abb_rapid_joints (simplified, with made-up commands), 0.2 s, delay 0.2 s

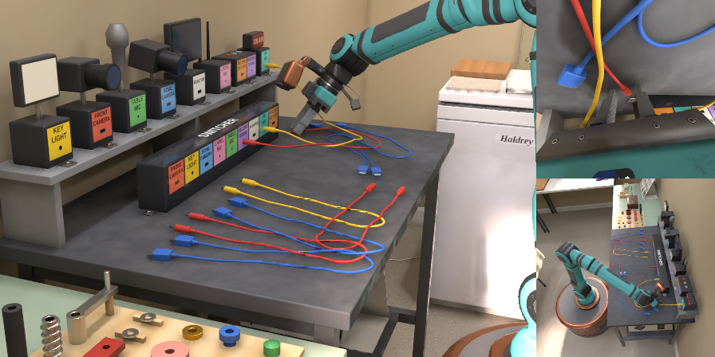R joints 32 6 108 39 53 -79, 709 -273 17, 52 27 -81, -45 89 0, 32. Camera 211 1380 463, 31 -89 -32, -94 -33 1
MoveAbsJ [32.1,5.6,107.8,39.1,53.0,-79.2], v10, fine, tool0;
g_MoveTo 31.6;

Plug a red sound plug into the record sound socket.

MoveAbsJ [32.1,5.6,107.9,39.2,53.1,-79.3], v10, fine, tool0;
g_MoveTo 0.0;
